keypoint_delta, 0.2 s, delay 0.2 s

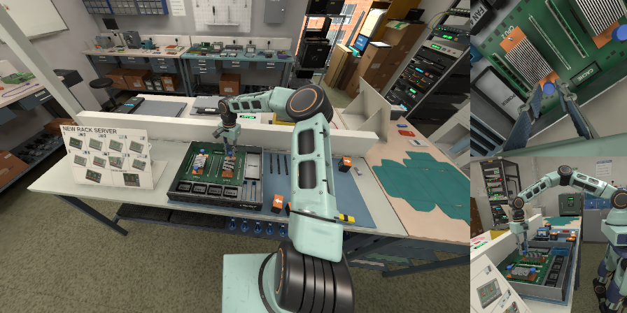R -26 612 606, 1 100 0, -85 1 52, 31. Base. Head -1 47. Camera 697, 0 73 68, 100 0 0

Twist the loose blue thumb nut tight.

R501500500484500510515500490 B500500500
